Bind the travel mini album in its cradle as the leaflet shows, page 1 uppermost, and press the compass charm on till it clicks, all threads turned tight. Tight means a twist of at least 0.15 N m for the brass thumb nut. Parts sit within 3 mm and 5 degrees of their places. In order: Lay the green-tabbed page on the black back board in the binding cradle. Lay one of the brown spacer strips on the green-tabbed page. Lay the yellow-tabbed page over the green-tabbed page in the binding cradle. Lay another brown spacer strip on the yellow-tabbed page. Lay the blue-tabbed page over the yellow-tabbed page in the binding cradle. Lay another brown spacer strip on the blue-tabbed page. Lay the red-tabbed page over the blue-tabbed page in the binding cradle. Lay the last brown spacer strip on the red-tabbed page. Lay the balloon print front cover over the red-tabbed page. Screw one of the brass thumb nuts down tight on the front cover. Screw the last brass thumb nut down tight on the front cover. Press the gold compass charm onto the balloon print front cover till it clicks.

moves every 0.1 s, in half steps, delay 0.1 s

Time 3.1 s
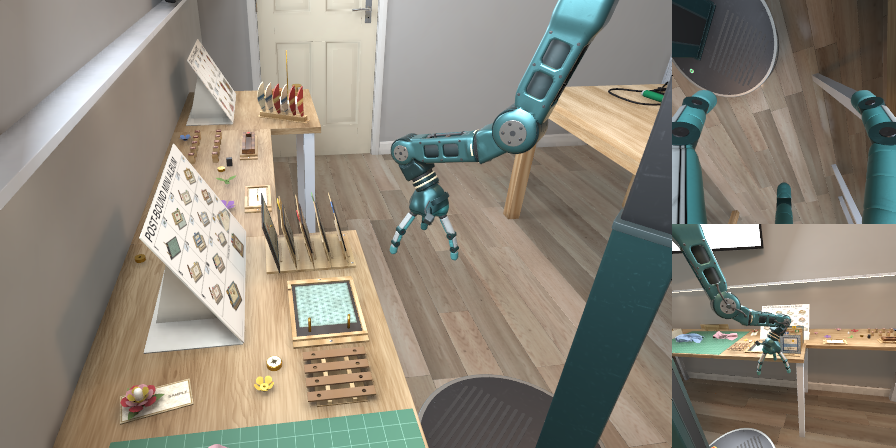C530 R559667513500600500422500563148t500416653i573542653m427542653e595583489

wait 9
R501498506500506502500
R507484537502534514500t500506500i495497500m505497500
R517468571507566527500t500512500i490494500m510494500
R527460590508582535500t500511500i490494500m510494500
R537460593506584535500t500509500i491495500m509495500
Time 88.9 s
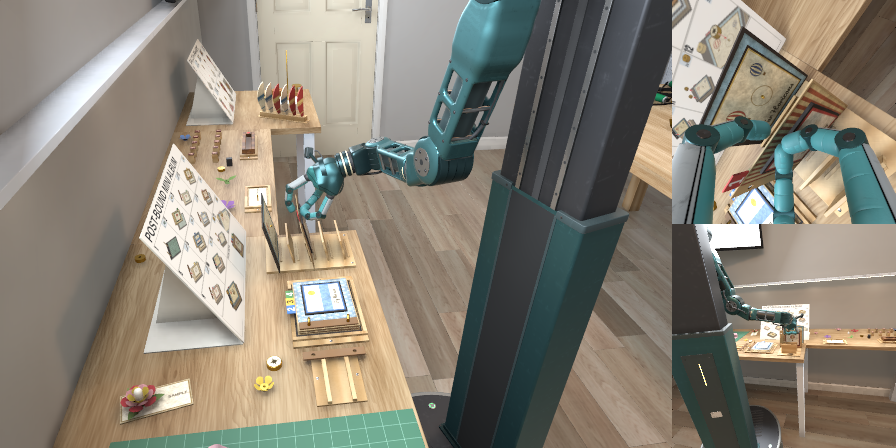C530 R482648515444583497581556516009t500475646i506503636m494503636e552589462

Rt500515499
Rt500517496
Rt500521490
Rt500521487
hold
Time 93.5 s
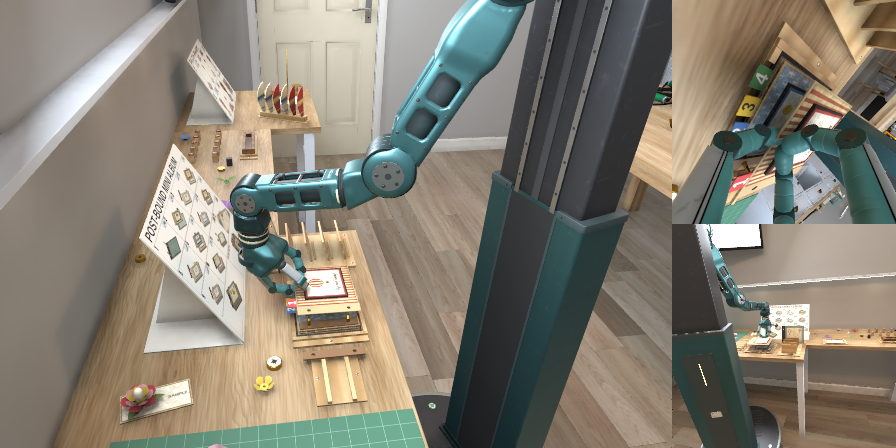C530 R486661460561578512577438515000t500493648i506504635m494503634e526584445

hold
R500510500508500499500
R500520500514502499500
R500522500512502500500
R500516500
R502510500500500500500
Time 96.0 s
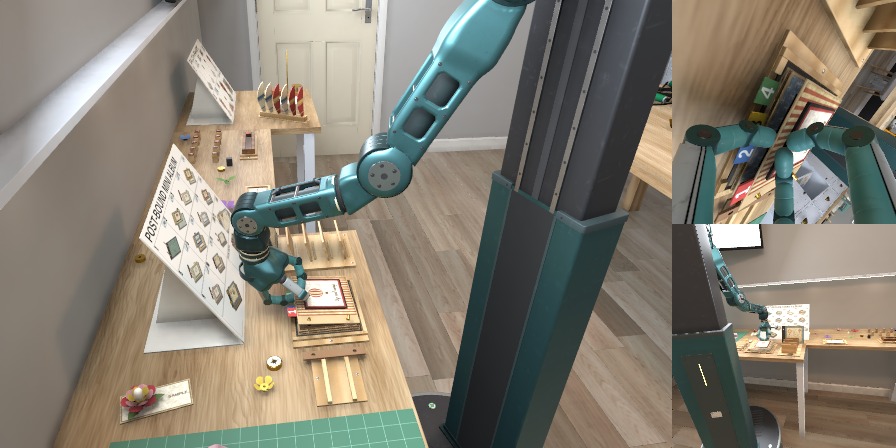C530 R486667460561577520577437507015t500480636i513507636m489507634e524583443

Rt500491499i509505500m488507501
Rt500500505m497502500
R496498499t500505506m502499500
R494498499t500503504
Rt500501502
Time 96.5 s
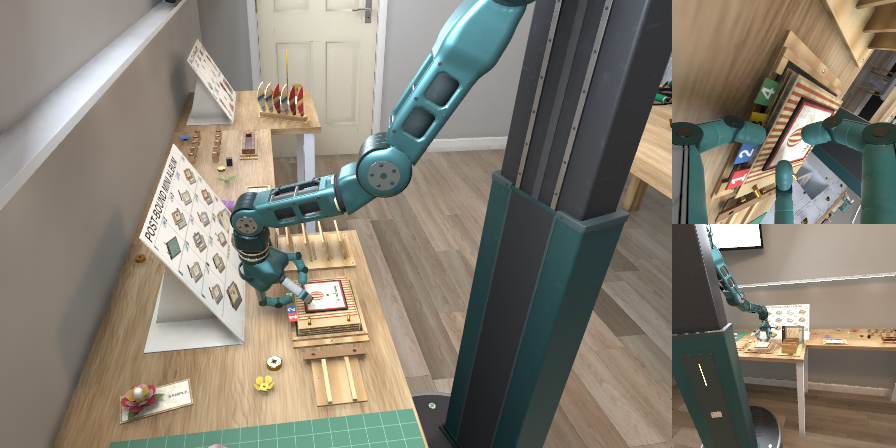C530 R485667460561577520577437507040t500472635i524514636m475514636e523583443

R498500500
hold
hold
R494482499t500497500i503502500m497502500
R488464498t500493504i508504506m492504506
R490448498t500489511i511506513m489506513
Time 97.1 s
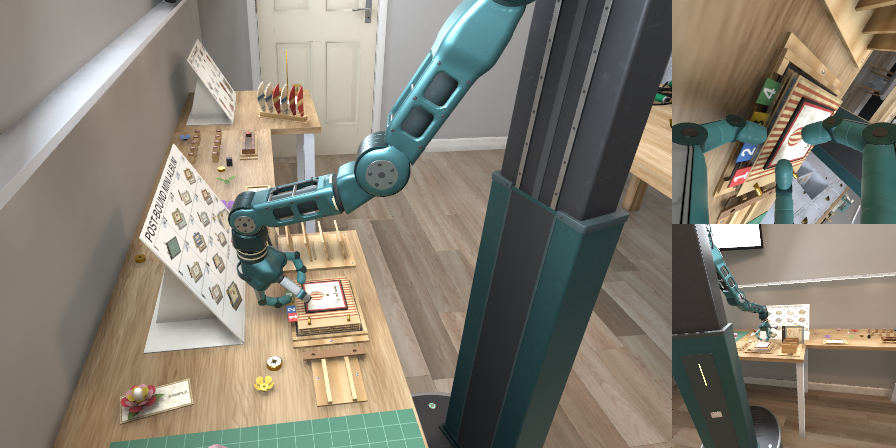C530 R484666460561577520577437507040t500472636i525514636m475514636e523583443

R499444496498496500500t500486515i512507514m488507514
R513460474489476504500i509505509m491505509
R529482453480454509500
R537496444475444512500
R535500445473442511500i500500501
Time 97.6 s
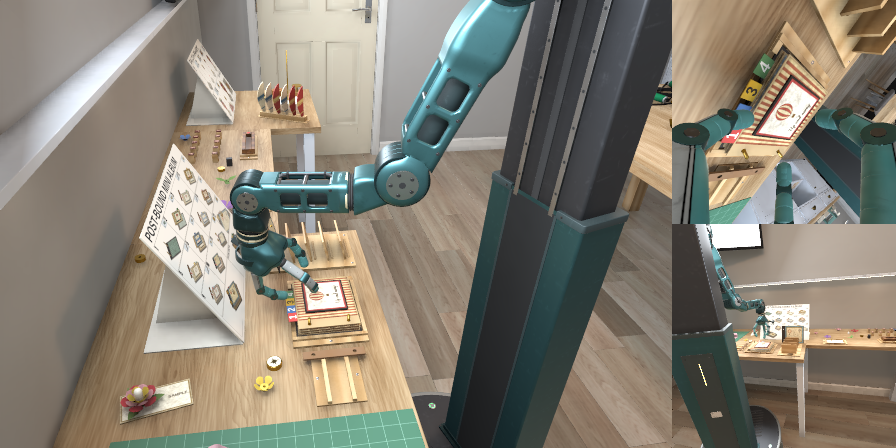C530 R485655455554581524577441525075t500456653i540523652m460523652e533587441

R532506449472442511500t500498500
R530510451471442513500
R527510452471442513500
R529508453473442511500
R529508453473444511500
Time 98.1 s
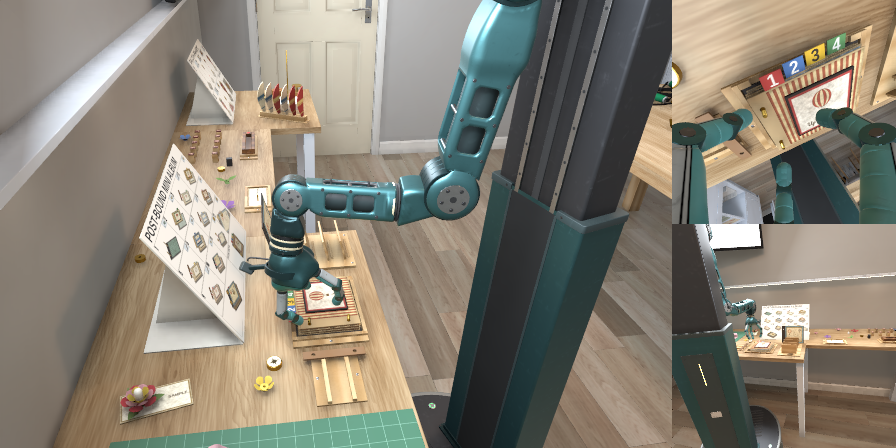C530 R493657441529592525556462574076t500454653i540523653m459523652e552592439

R529510453471444513500
R529514453471442513500
R529520454473442513500
R527526452473442513500
R527530454473446511500
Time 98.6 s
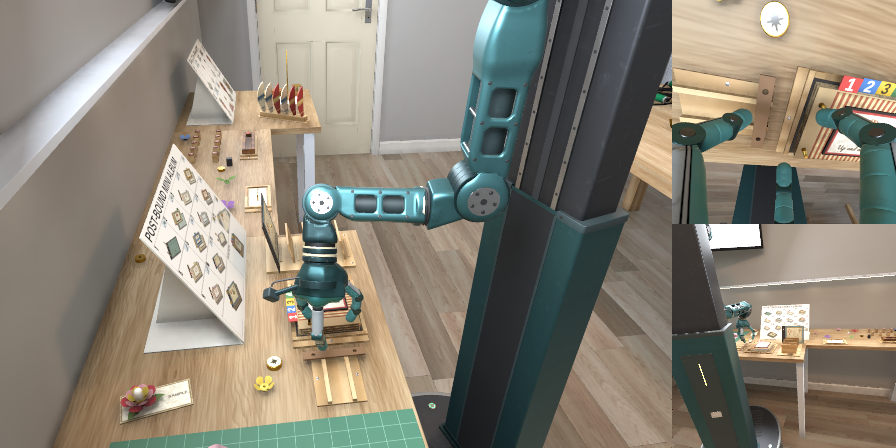C530 R500660428507599511511488599076t500454653i540523653m459523652e563592439

R517520473482466507500
R506508491
hold
hold
hold
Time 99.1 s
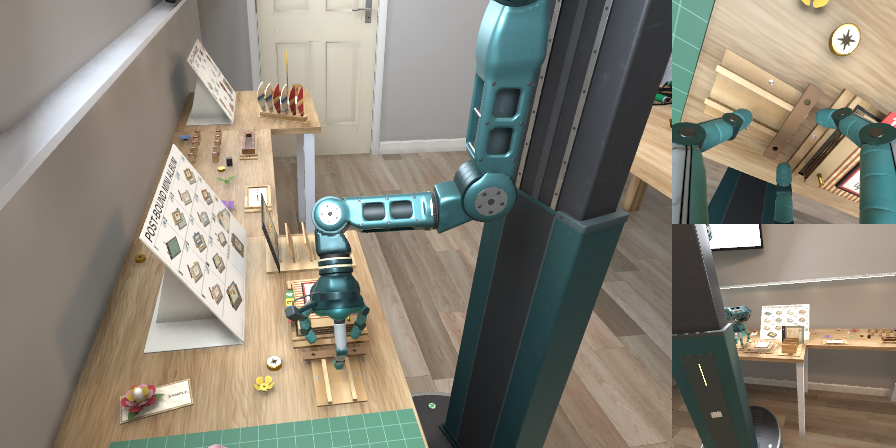C530 R503664421500600500486500599076t500454653i540523653m459523652e566592439

hold
Rt500517501
Rt500516501
Rt500517500
Rt500512499
hold
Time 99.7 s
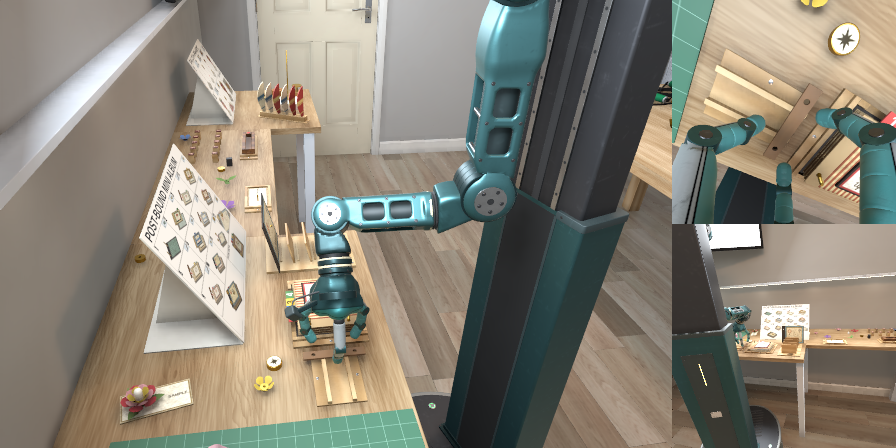C530 R503664421500600500486500599065t500470654i540523653m459523652e566592439

hold
hold
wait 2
R500516500
R500530498
R500528498
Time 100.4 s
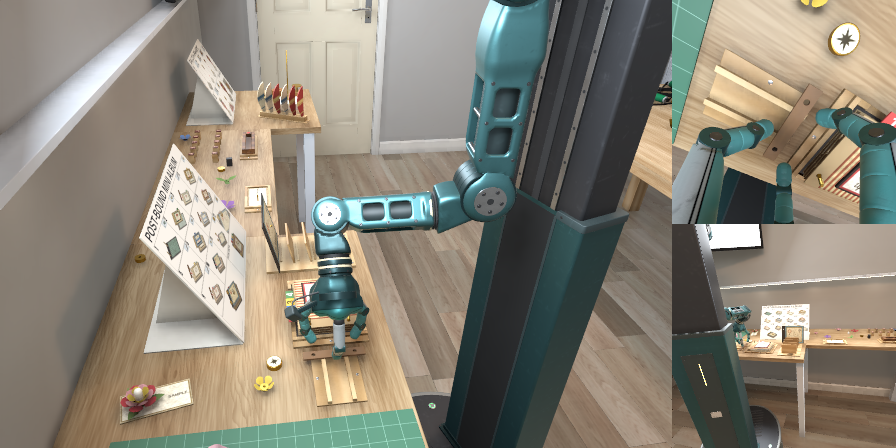C530 R503665421500600500486500599060t500478653i540523653m459523652e565592439

R498518498
R499512496
R501508492
R503506494
R502506500
